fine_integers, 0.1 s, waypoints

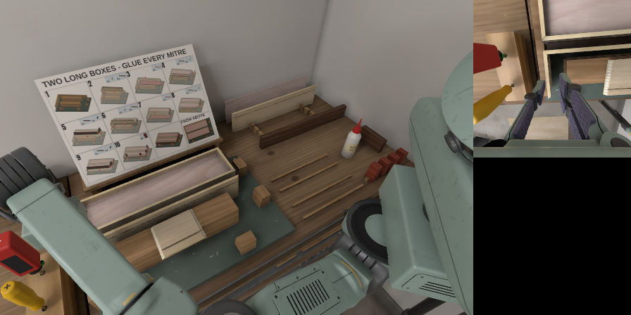R 792 148 163, 5 -2 -100, -76 -65 -2, 26. Base. Camera 414 300 693, 19 -67 -71, -96 -27 -1
79168,14824,16349,-28493,13124,-760,2559,0,0,0

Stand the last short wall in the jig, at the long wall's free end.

74617,12966,16552,-25730,17997,-3622,3522,38,-17,-2
